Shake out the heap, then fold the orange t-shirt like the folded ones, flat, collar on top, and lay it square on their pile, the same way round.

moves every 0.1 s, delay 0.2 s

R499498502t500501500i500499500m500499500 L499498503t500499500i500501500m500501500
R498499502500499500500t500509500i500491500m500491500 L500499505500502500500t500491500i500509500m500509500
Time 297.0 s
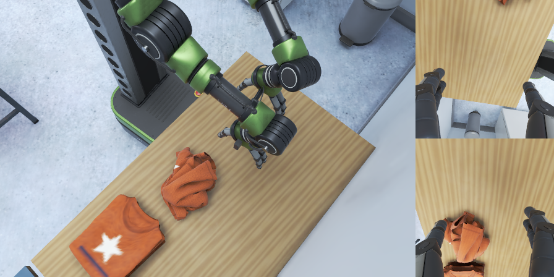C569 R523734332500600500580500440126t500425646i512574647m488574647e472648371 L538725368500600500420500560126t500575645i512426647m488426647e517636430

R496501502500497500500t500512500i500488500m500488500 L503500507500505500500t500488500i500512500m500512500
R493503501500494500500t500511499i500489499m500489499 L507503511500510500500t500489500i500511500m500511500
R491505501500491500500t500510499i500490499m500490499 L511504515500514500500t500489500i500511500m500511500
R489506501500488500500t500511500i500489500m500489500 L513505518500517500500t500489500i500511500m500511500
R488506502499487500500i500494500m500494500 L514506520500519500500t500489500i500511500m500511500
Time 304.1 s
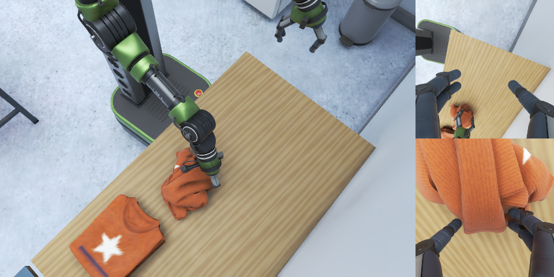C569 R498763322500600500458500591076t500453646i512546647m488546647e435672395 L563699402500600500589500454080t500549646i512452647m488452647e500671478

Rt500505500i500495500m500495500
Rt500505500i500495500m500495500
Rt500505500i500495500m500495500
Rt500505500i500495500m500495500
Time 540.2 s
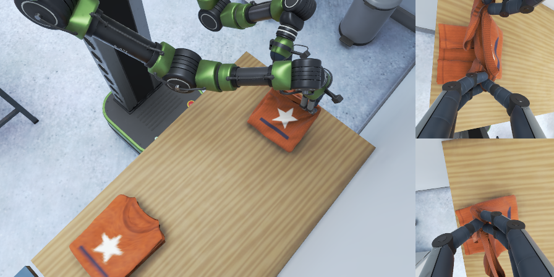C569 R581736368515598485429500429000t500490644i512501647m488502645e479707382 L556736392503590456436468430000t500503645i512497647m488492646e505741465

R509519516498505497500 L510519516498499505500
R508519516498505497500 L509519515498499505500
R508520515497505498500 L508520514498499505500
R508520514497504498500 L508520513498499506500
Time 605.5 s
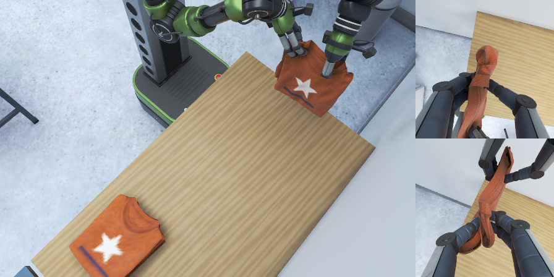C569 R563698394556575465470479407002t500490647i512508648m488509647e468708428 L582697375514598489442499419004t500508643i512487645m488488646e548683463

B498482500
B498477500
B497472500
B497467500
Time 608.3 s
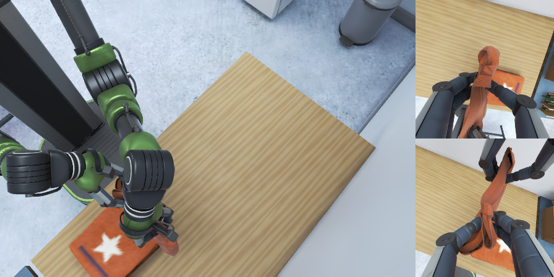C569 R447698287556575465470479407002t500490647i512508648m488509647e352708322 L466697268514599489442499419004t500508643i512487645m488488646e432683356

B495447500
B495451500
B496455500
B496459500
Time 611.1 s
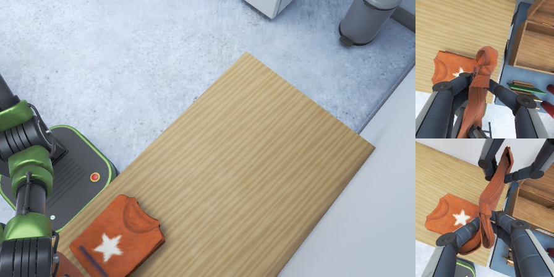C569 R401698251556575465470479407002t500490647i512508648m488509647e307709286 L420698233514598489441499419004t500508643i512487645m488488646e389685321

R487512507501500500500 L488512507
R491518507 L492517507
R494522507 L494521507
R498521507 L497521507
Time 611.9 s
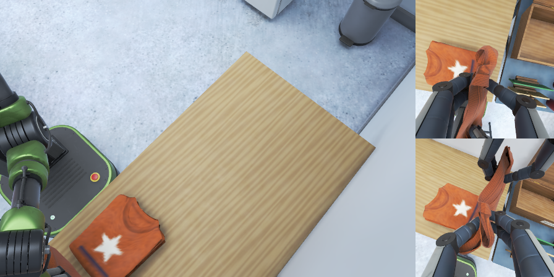C569 R394709255556575465470480407002t500490647i512508648m488509647e295712293 L413708237514598489441499419004t500508643i512487645m488488646e383692327

R516502521498499502500 L517502520
R518502522498500502500 L518502522498500502500
R518502522498500502500 L518503522498500502500
R517504521497500503500 L517504520497500503500
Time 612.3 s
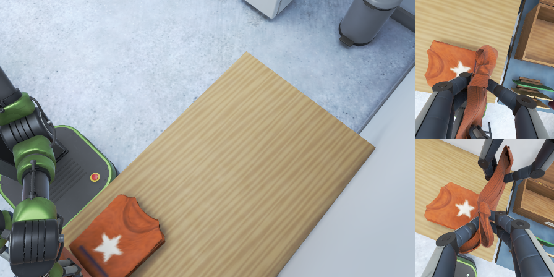C569 R398711260555575464471477407002t500490647i512508648m488509647e296712294 L417710241512599488442497419004t500508643i512487645m488488646e385695331

R515506519496500503500 L516506519496500503500
R514509518496500504500 L515509518496500504500
R513511517495500504500 L514510517495500504500
R513511516495500504500 L514512516495500505500
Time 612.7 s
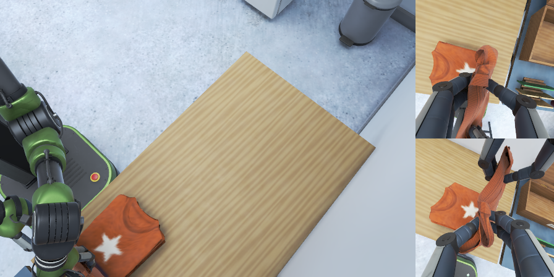C569 R404712266553576461471473408002t500490647i512508648m488509647e299711294 L423712248509598484442492419004t500508643i512487645m488488646e387697336

R513512516495500504500 L514512516495500505500
R513513516495500505500 L513513515495500505500
R513514515495500505500 L513514515494500505500
R513514515494499505500 L513514515494500505500
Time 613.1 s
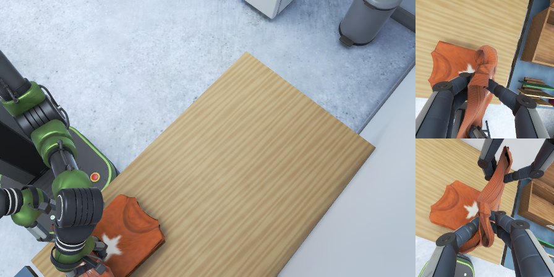C569 R408716272549576457472467410002t500490647i512508648m488509647e303711295 L428716253504598479442485420004t500508643i512488645m488488646e388699342

R512514515494499505500 L513514515494500505500
R511514515494500506500 L512515515494500505500
R511514515494500506500 L512515515493500506500
R511515514493500506500 L511515514493500506500
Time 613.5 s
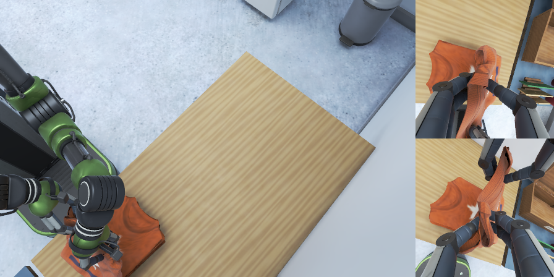C569 R413722276544576452475459412002t500490647i512508648m488509647e307710296 L432721258498596472444476421004t500508643i512488645m488488646e389702347

R511516514493500505500 L512516514493499506500
R511516513494500505500 L512516513494499505500
R510516513494500505500 L511516513494500505500
R508514510495500505500 L509514511495500505500
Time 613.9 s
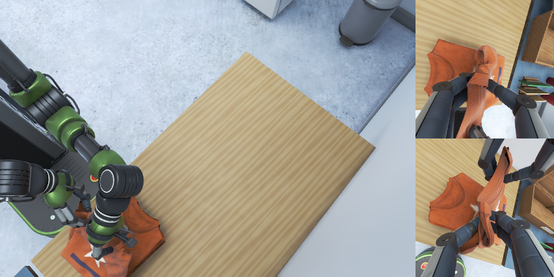C569 R417727281539575446478451416002t500490647i512508648m488510647e311709298 L436726262491593465446466423004t500508643i512488645m488488646e389703352

R506511508496499504500 L507511508496500504500
R503506505
L501503502
R499500501
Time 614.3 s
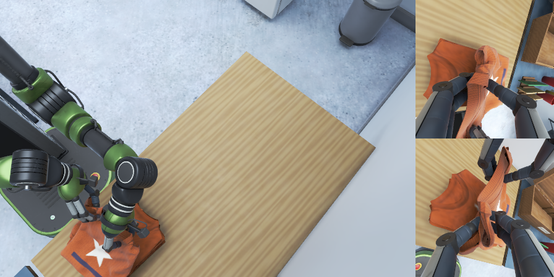C569 R420732284534573441481444419002t500490647i512508648m488510647e315708300 L440731266486590459448458425004t500508643i512488645m488488646e390704355

hold
hold
hold
hold
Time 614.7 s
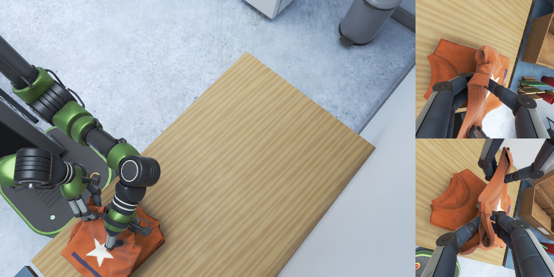C569 R421733285534573441482444419002t500490647i512508648m488510647e316707300 L440732266485590459449457426004t500508643i512488645m488488646e390704355

hold
hold
R498500500
hold
hold
R499499500
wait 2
R500502502499500501500 L500501502499500501500
R502505504498500502500 L502504504498500502500
R505509507496500503500 L505509506496500503500
R507512508495500504500 L507512508495500504500
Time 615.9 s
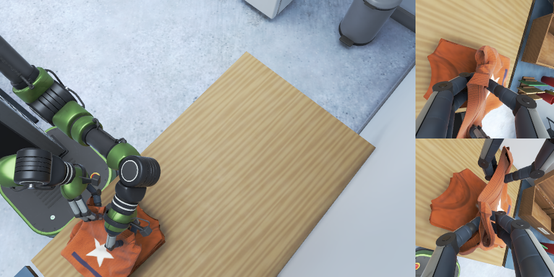C569 R421733285534573441482444419002t500490647i512508648m488510647e316707300 L440732266485590458449457426004t500508643i512488645m488488646e390704355

R508514509495500504500 L509514510495500504500
R508514510495500505500 L509515510494500505500
R508515510494500505500 L509515510494500505500
R507516510494500505500 L508516509494500505500
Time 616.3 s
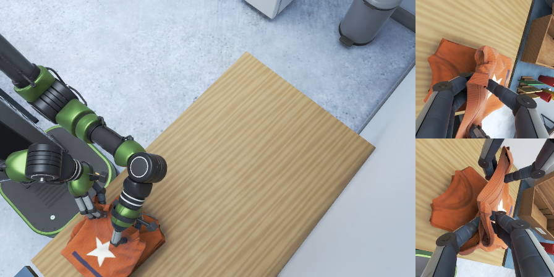C569 R423737287531572437484439422002t500490647i512508648m488510647e319706302 L443736269481587454451451428004t500508643i512488645m488488646e391704357

R507516509494500505500 L508516509494500505500
R507516509494500505500 L507516509494500505500
R507516509494500505500 L507516509494500505500
R506517509495500505500 L507516509494500505500
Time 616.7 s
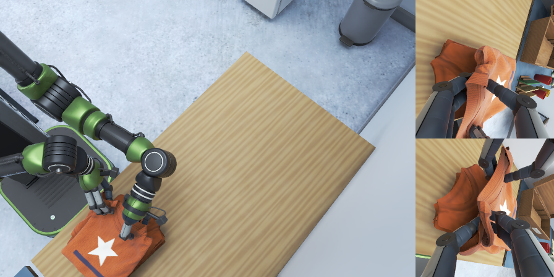C569 R426742290526569433488433427002t500490647i512509648m488510647e324704304 L446741272476582448454444432004t500508643i512488645m488488646e394703359

R506517508495500505500 L507517508495500505500
R505517507495500505500 L506517508495500505500
R505517507495499505500 L505518507495500505500
R504517506495500504500 L505518506495500504500
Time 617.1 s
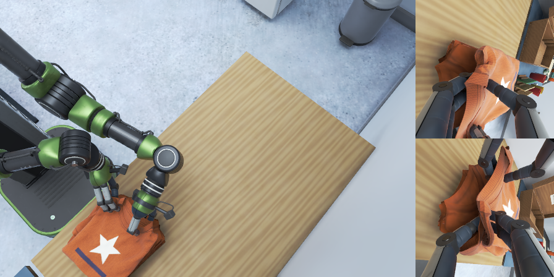C569 R429748293522566428492428432002t500490647i512509648m488510647e330701306 L449747275471577443457436436004t500509643i512488645m488488646e397702359

R503515505496500503500 L504515504496500503500
R502512504497500502500 L502511503497500502500
L501506502
hold
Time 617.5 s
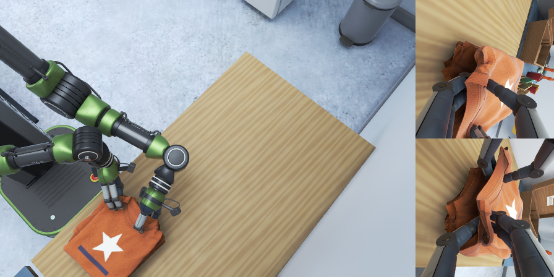C569 R431754294519562424496423436002t500490647i512509648m488510648e335698309 L450753277467572439461430440004t500509643i512488645m488488646e402700359

R499502500
hold
hold
hold
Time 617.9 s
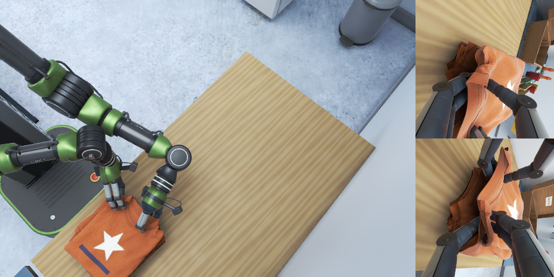C569 R431755295518561423497422437002t500491646i512509648m488511648e336697310 L451755277466571438461429441004t500509643i512488645m488489645e403699358

R499499500t500516492i500486493m500487494 L499499500t500492496i500508497m500506497
R499498499t500501497i500499497m500499498 L499498500500500501500t500503500i500498500m500496500
R499497499t500485499i500514498m500513499 L499497500t500516502i500487501m500486501
R499497499t500480500i500519499m500518500 L499496500t500520502i500483501m500483501
R499496499t500478500i500521499m500519499 L499496501t500519502i500483501m500482501
R499497499t500480501i500511500m500510500 Lt500509501i500486501m500484501
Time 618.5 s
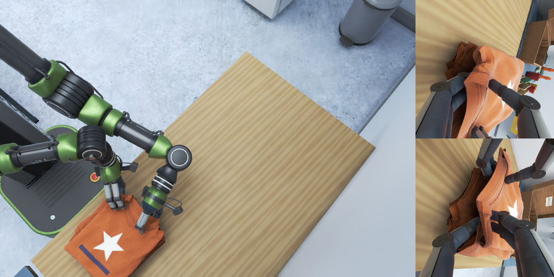C569 R431755295518561423497422437013t500486644i512515646m488516647e336696309 L451754277466570438462429441017t500518644i512483646m488484645e403699358

R499498499t500481501i500504500m500503500 L499498501i500490501m500488501
R499498499t500483501 L499498501i500492501m500490501
Rt500484501i500499500
R499499500t500485502 L499498501
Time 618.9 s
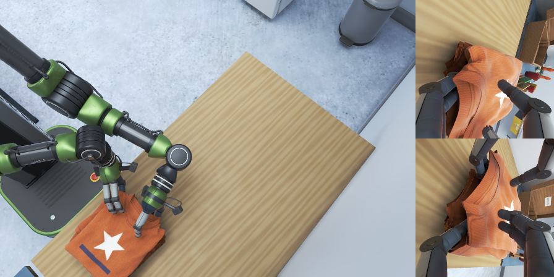C569 R432753294518561423497422437039t500473644i512530646m488530647e336696309 L451753277466570438462429441043t500531645i512470646m488471646e403699359

R498499500t500486502 L499498501i500496500
R499499500 L500498501i500497500m500495501
R502499503t500488502 L502498504i500499500m500497501
R505500507 L506499508i500501500
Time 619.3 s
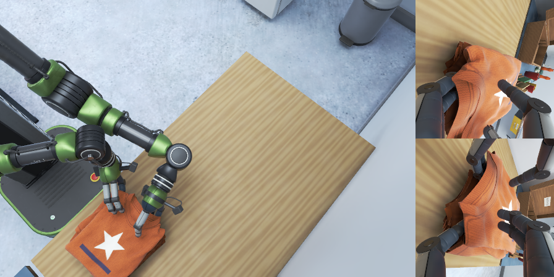C569 R432752294518561423497422437043t500469644i512529646m488529647e336696309 L451752277466570438462429441047t500531645i512467647m488468646e403699359

R510501513 L511499513i500503500m500499501
R511501514t500491502 L514499516i500504500m500500501
R508501511 L511499513i500504500
Lm500501500
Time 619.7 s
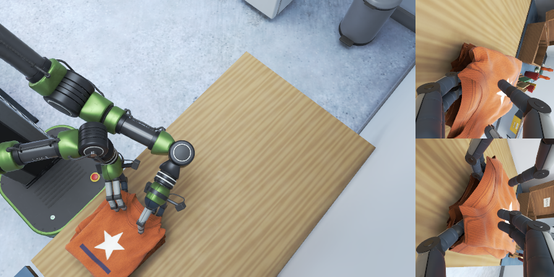C569 R434752297518561423497422437044t500468645i512529646m488529647e339695310 L454752280466570438462429441046t500531645i512468647m488468647e404698359

Rt500491501
Rt500492501 Lm500501499
R499502500 L499499500m500502499
hold
